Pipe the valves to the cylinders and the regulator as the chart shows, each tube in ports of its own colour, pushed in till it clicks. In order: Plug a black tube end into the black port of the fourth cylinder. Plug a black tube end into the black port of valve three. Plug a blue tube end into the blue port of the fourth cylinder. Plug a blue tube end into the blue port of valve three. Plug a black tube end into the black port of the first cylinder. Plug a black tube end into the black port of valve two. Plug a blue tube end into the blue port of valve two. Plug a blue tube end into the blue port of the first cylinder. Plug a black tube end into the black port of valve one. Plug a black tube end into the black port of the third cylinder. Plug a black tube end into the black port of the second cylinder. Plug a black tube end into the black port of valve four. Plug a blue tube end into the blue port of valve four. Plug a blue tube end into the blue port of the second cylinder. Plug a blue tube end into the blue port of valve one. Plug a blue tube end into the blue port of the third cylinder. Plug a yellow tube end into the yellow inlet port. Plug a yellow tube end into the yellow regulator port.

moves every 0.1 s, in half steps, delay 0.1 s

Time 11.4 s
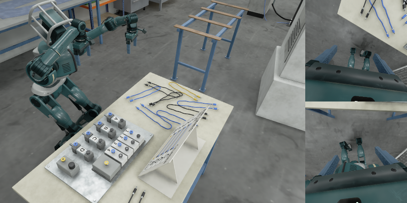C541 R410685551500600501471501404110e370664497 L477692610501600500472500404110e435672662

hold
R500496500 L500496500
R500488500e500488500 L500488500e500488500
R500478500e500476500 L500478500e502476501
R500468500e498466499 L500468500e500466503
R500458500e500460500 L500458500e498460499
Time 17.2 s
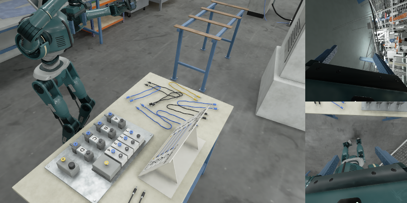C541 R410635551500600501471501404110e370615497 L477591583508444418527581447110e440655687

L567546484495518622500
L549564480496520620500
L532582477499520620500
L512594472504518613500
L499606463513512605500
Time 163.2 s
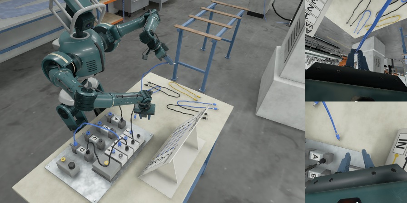C541 R502735483503597523599499489035e446651430 L540665528568573508488500599011e509630598

R448548556469508506500
R450544553472508506500e554486566
R461536543476508504500
R471526530483506502500
R483516518490502503500
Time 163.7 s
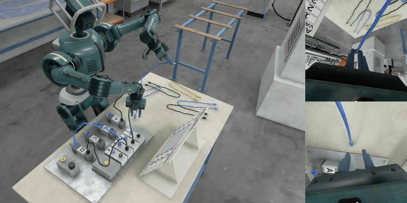C541 R490745497501600497598499483035e458648445 L540665528568573508488500599011e509630598

hold
R499500502
hold
hold
hold
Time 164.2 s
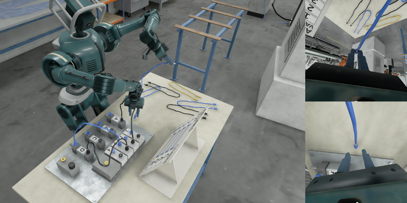C541 R488746498500600494598499482035e459648447 L540665528568573508488500599011e509630598

hold
hold
hold
R500502500
R502506504
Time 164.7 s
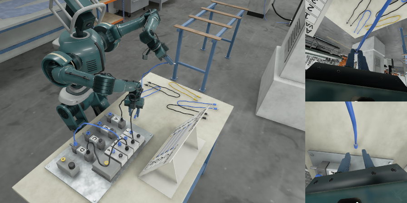C541 R488746498500600494598499482035e459649447 L540665528568573508488500599011e509630598

R502510507499502502500
R506518512
R508526516497500500500
R504522514
R503514510
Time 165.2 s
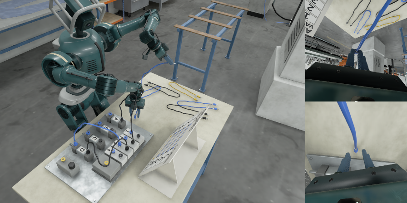C541 R490751501499600493598500482035e462652451 L540665528568573508488500599011e509630598

R502506504
R502504501499500502500
hold
R499500502500500500464
hold
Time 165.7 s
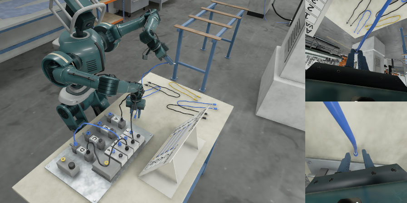C541 R490752502498600492598500482035e463653452 L540665528568573508488500599011e509630598

hold
hold
hold
hold
hold
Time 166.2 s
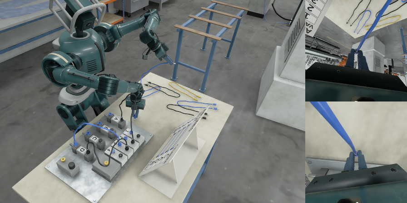C541 R490752502499600492598500482011e463653452 L540665528568573508488500599011e509630598

hold
hold
hold
R498480499503500500500 L505508504499492507500
R498458503506500499500e489470488 L510516510498482519500
R502438517511504499500 L518532519493470535500e502506497
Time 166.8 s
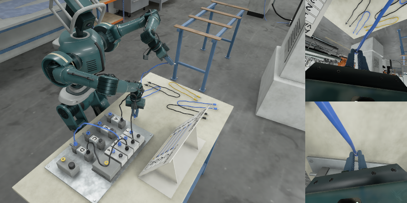C541 R490748502499600495598500482011e461650450 L541667529563577512482500598011e510631598

R509426533518508497500 L524542527487458546500e503508500
R516428551525510494500 L529548534480450551500e510524503
R520436565531512494500 L529552534474448551500e516540512
R525442571533514491500 L531554535469448549500e516548525
R527444572533516491500 L531552535465448547500e512552533
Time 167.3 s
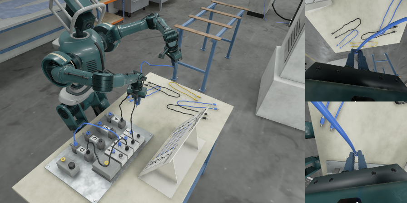C541 R494730516505598518596500472011e458645447 L549680538516598511441501581011e512639600

R524442576534516489500 L531554535459446544500e507558549
R524438576534516489500 L532556533453444539500e503560561
R525438574533514488500 L534554535450444534500e494568575
R524442573531514487500 L531552535448446530500
R522444572531514487500 L529552534447450524500
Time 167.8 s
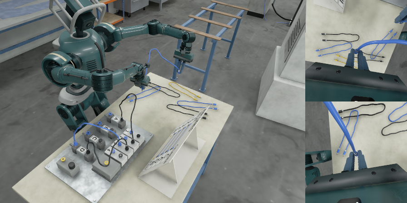C541 R501714536520587544591500458011e458643447 L557694547485593467409500541011e512656617

R520450565528512487500 L528546530451454517500
R515462548522510489500 L521534522461464510500
R511474532515508491500 L513522516473476504500
R506486515 L505510507486488502500
L502504501
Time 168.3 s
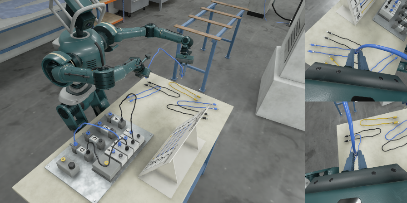C541 R505705548532577556587500451011e459642450 L562703553491576436401500514011e506666631

hold
hold
hold
hold
B498500494
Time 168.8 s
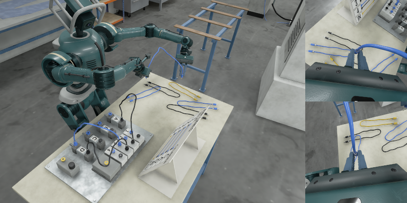C541 R505705547532577556587500451011e459642450 L562703552491576436401501514011e506666631

B495499485
B492497473
B489496462
B486496452
B484496444
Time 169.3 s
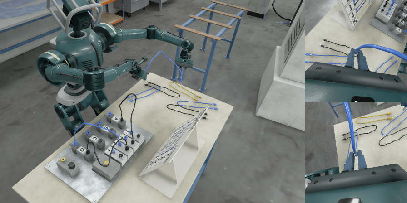C541 R500705537538577552581500441011e444642445 L557703535484576437403500525011e510666620

L499498502500498500500 B482495436
L500498500 B480494431
B478494426
B477494422
B477494420
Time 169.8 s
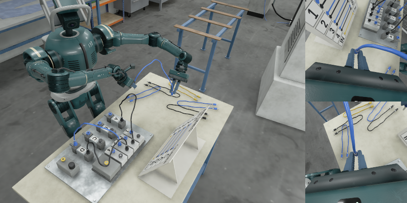C541 R484705515550577541563500422011e405642441 L539703498469576444413500549011e515666592

B477494419
B477494422
B478494426
B480495431
B481495436
